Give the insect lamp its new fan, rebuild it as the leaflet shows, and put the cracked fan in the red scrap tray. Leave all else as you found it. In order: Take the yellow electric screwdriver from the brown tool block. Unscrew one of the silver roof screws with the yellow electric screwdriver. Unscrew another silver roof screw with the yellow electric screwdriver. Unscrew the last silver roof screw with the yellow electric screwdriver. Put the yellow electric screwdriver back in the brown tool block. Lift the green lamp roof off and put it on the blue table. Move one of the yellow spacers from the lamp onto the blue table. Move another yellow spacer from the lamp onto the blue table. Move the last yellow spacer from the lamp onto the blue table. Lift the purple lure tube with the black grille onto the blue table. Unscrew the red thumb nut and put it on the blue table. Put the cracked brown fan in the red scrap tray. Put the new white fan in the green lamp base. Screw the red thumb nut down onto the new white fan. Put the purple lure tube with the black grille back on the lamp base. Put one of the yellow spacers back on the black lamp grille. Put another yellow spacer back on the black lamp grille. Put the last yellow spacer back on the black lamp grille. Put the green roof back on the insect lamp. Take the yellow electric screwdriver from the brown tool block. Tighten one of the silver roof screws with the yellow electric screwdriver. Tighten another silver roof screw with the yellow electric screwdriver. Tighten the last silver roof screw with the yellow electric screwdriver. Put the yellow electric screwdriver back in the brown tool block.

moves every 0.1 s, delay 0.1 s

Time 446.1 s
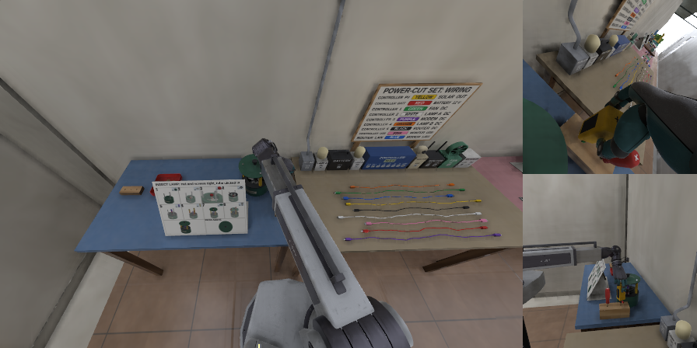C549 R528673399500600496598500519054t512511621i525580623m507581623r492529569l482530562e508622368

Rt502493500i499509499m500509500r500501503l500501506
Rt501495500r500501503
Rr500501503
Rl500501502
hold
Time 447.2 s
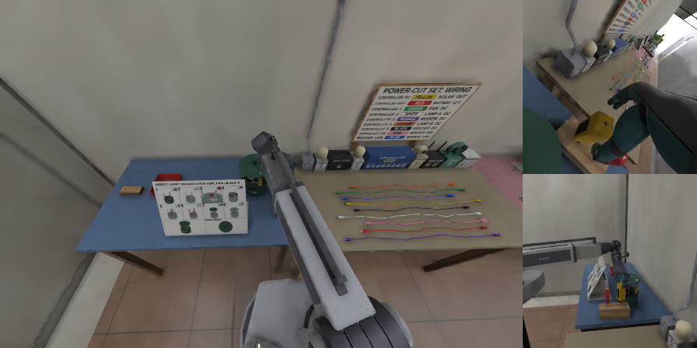C549 R527663399500600497598500519075t515503622i523592622m507593623r492531578l481532570e508615368

R481483510500494500500t500508500m500491500
R477491511500489500500t500510500m500495500
R477494512501485500500t500503500m500495500
R474496513501482501500m500496500
R470498514501482501500t500501500
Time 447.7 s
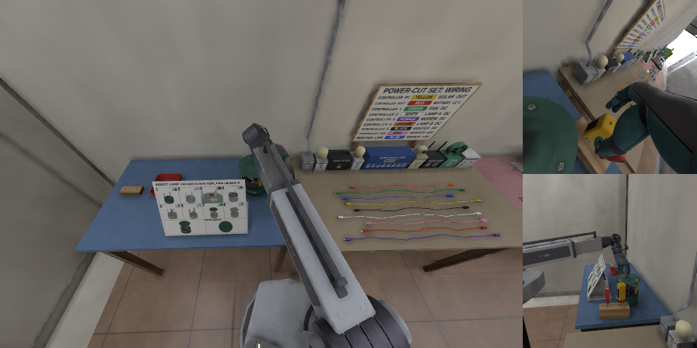C549 R516656405501600497593500537056t515511622i523581623m507584623r492531578l481532570e501608369

R467499516501482501500t500503500
R465499517501482501500t501506499i500496500m500496499r500500499l501500500
R465499517502482501500t500501500i501500500m500499500r499500500
R467499516502483501500i500501500m500501500
R475500513501486501500t500499500
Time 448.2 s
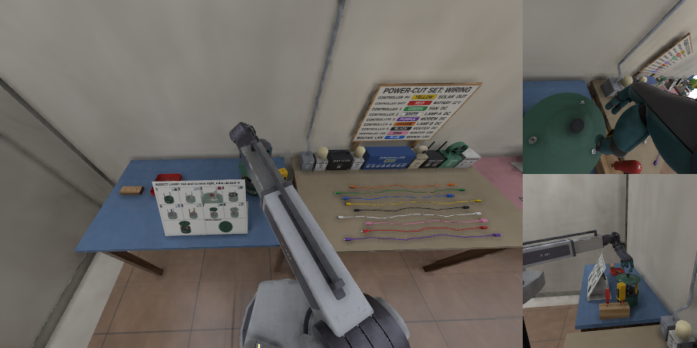C549 R498655414501600499576500565050t515515622i524580623m507580622r491531578l482532570e490607370

R483500509501491501500
R492501504501495501500
R498501501
R501500500500500501500
hold
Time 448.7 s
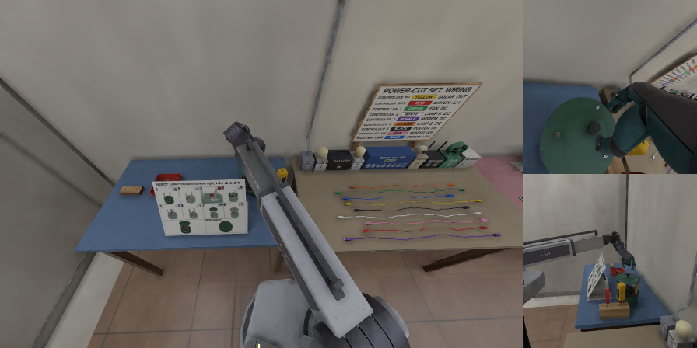C549 R492655417501600500567500574052t515514622i523581623m507581622r491531578l482532570e486607371

R501502500
R501510500
R501517501
R501520501
R501520500
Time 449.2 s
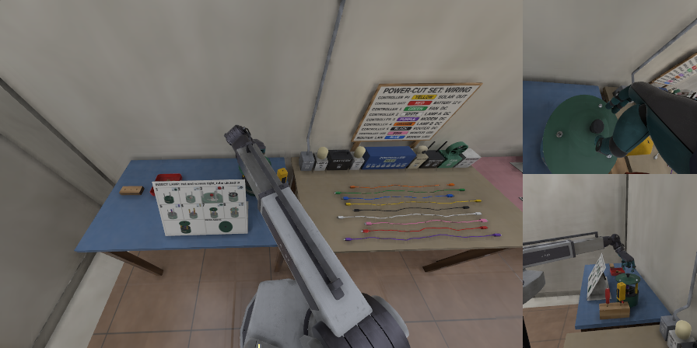C549 R492659417500600500568500574052t515514622i523581623m507581622r491531578l482532570e486610371

R501519500
R501515500
R501509500
hold
hold
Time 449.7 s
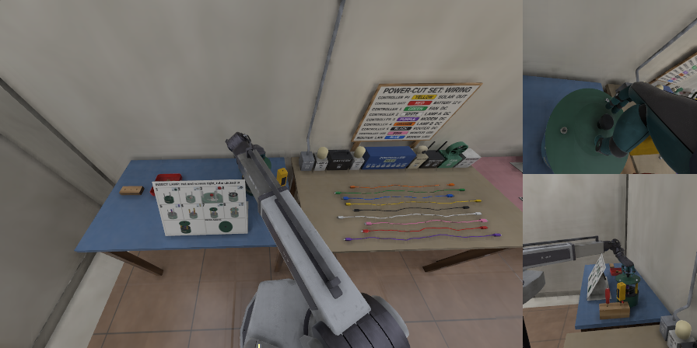C549 R492667417500600500568500574052t515514622i523581623m507581622r491531578l482532570e486617371

Ri500498500m500499500
Rt500504500i500495500m500496500
hold
Ri500495500m500496500
Ri500495500m500496500
Rt500501500i500495500m500496500
Rt500502500i500495500m500496500
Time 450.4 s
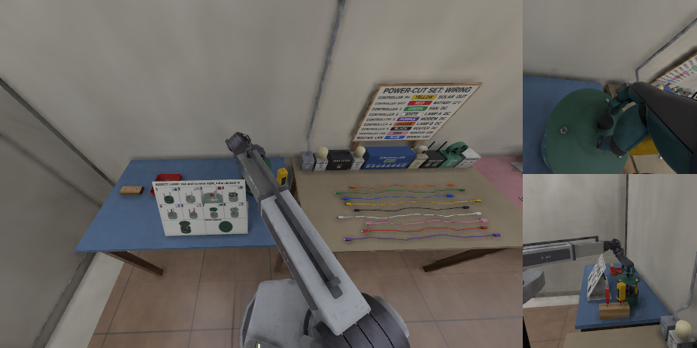C549 R492667417500600500568500574042t515518622i523574623m506576622r491531578l482532570e486617371

Rt500503500i500495500m500496500
Rt499504500i500495500m500496500
Rt499504500i500495500m500496500
Rt500504500i500495500m500496500
Rt500504500i500495499m500496500
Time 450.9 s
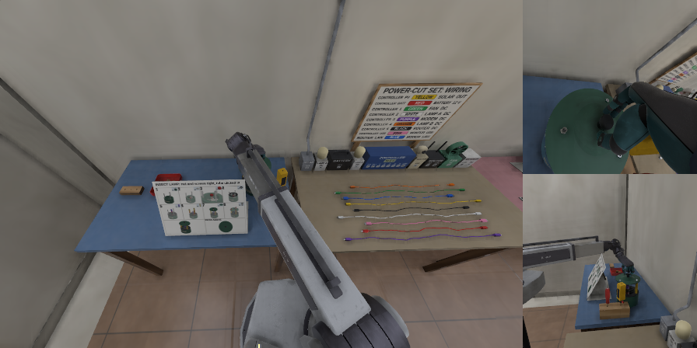C549 R492667417500600500568500574031t515522622i523566623m506569622r491531578l482532570e486617371

Rt500504500i500499500m500496500
Rt500505500m500496500
Rt500505500m500496500
Rt500501500i500497500m499500500
Rt501513496i499490498m499494498r501500498l501500499
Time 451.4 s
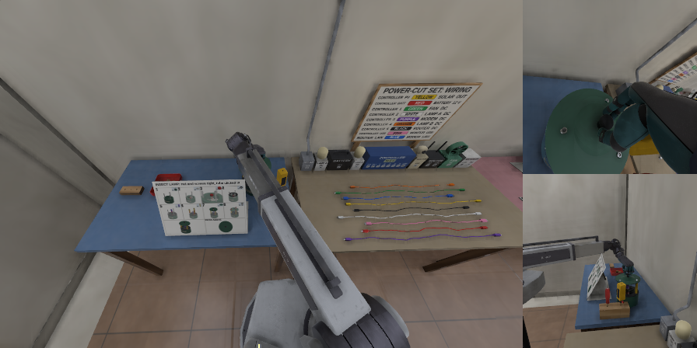C549 R492667417500600500568500574021t515528622i524563623m506564623r491531577l482532569e486617371

Rt503526489i498484496m499487494r501499496l502499496
R501501500t504534484i497480494m500483492
Rt503528488i497484495m500487494r500499496l502499496
Rt503529488i497482495m499485494r500499496l501499496
Rt503530487r500499496l501499496
Rt504531486i497481494r500499496l501500496
Rt504534483i496481493m500484492r500499496l501500497
